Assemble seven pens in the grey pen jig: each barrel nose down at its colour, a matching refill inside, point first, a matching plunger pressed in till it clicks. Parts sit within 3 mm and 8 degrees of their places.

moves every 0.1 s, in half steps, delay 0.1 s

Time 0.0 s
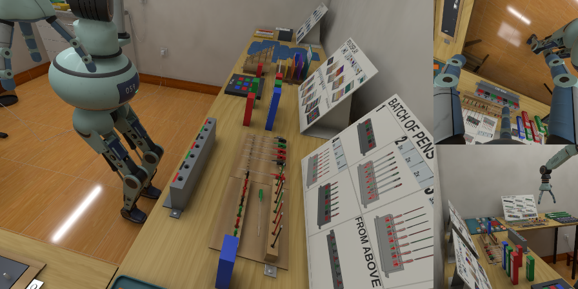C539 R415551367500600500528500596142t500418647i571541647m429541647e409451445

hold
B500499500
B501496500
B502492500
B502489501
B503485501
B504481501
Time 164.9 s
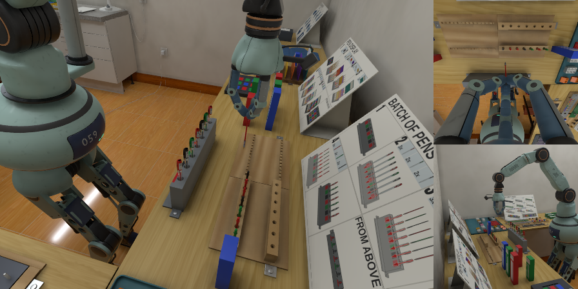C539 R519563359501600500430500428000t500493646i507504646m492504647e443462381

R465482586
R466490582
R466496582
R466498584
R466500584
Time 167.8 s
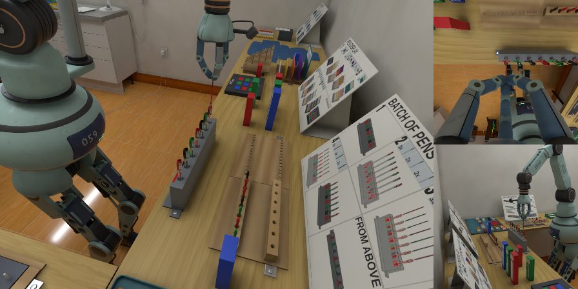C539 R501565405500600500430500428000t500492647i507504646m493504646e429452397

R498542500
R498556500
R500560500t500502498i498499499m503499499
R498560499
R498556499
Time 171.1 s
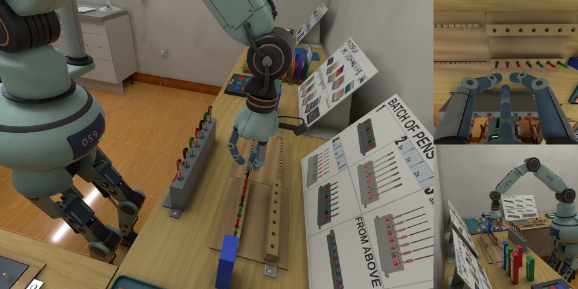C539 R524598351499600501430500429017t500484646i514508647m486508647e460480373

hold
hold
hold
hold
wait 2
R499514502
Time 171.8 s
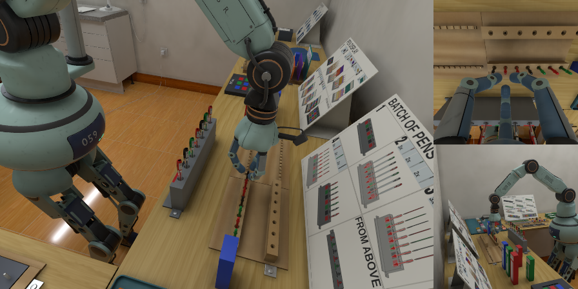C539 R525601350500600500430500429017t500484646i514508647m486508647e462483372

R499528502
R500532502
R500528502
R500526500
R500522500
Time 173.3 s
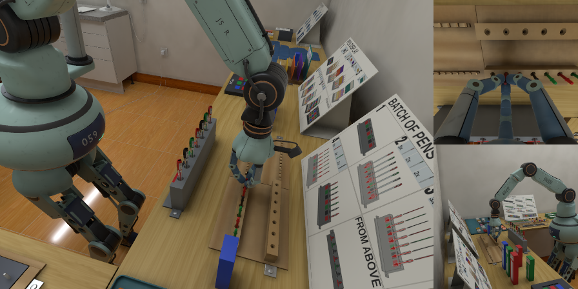C539 R525610351500600500430500429003t500490647i508505648m492505648e465488372

R500502500t500506497i493496495m507495495
Rt500509494i487493491m513492491
Rt500512493i485492490m515492490
Ri486492491
hold
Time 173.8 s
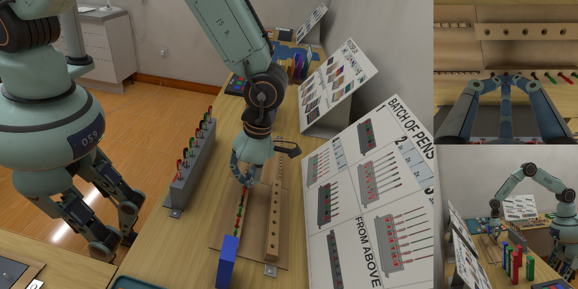C539 R525611351500600500430500429000t500492646i506504647m493505647e465488372

hold
R500478500m513491491
R498454499
R483438498
R466432494
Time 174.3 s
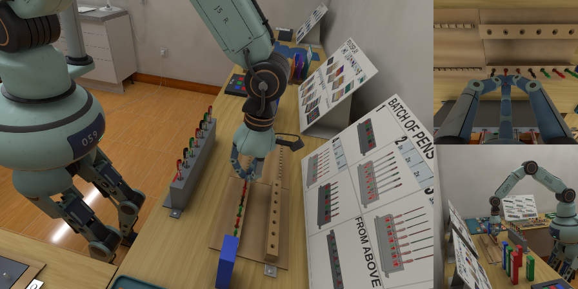C539 R524604351500600500430500429000t500492646i507504647m493505647e463485372

R453424490
R444420490
R438424490
R433430487
R427440486
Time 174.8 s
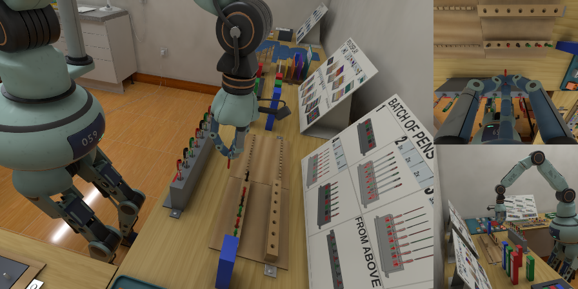C539 R510584348501600500430501429000t500492646i507504647m493505647e448468374

R423450485
R423462485
R423476487
R434488489
R448496489
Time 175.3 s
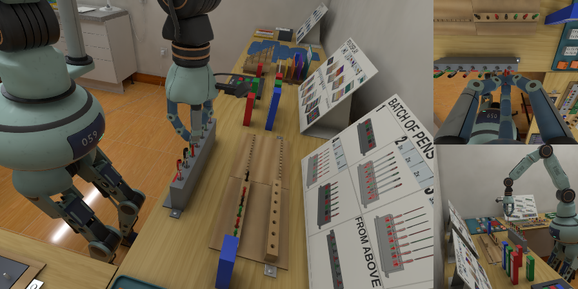C539 R489573344501600500430501429000t500492646i507504647m493505647e431455377

R472500494
R491500498
hold
hold
Rt500510495i486493491
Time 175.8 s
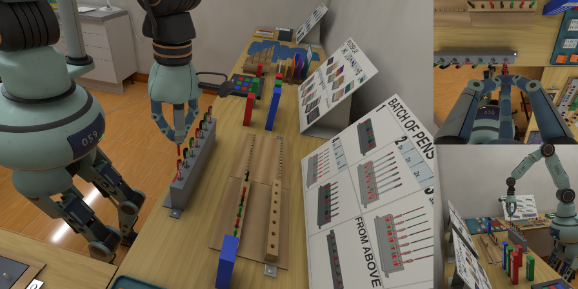C539 R484573343500600500430500429000t500492646i507504647m493505647e427453378

hold
hold
R502508500
R501516498
R500516498
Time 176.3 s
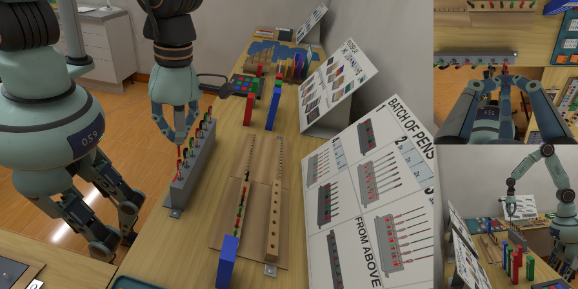C539 R484574343500600500430500429000t500491647i506504646m493504647e428453378

R498512500
R498510500
R500510500
R500506500
hold
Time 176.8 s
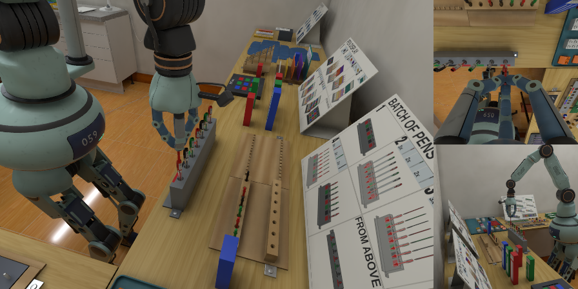C539 R484577343500600500430500429000t500491647i506504646m493504647e430455376

hold
R500508500
R502518501
R502522501
R502518500t500508496i489495494m510493493
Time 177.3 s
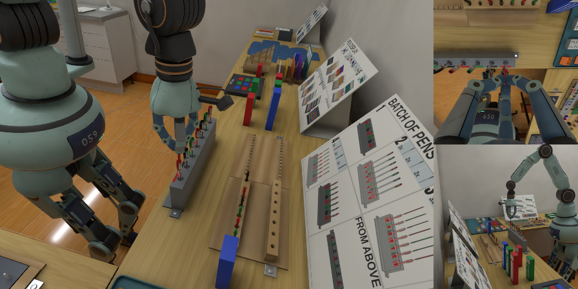C539 R484580343500600500430500429000t500491647i506504646m493504647e431455376

R500510500t500503499i496498498m504498498
Rt500499500i501500500m499501500
Rt500497500i503501500m497502500
Rt500495500i504502500m496502500
Rt500492499i507504499m493503499
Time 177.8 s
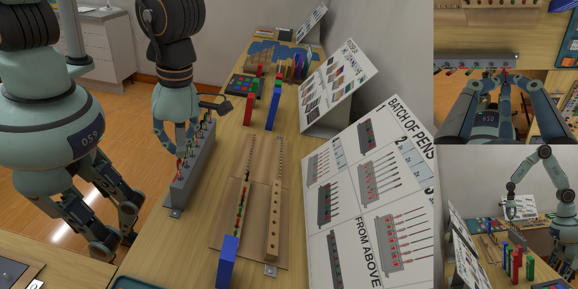C539 R484581343500600500430500429005t500489647i508505647m491506647e432456375

Rt500495500i506504500m495502500
hold
Ri502501500
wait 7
R500506500
R500510500t500506500i496498501m504498500
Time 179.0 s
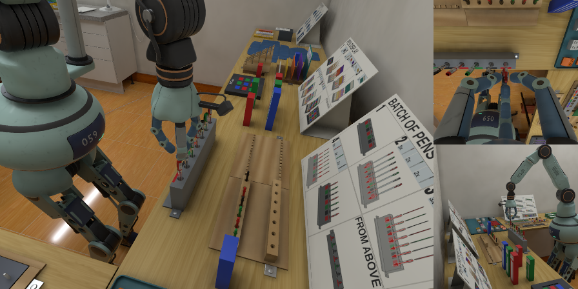C539 R484581343500600500430500429017t500483647i515508646m486508647e432456375

R500508500
Rt500506500i496498500m505497500
Rt500506500i495497500m505497500
Rt500506500i495497500m505497500
Rt500506500i495497500m505497500
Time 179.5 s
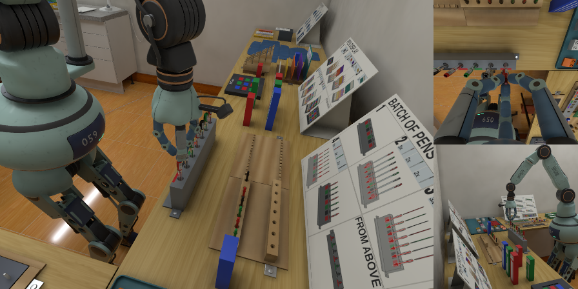C539 R484583343500600500430500429006t500490647i511506647m490506647e433457375

Rt500502499i497498499m502499499
Rt500505496i493496495m506496495
Rt500508494i489494492m511494492
Rt500510494i488493492m512493492
hold
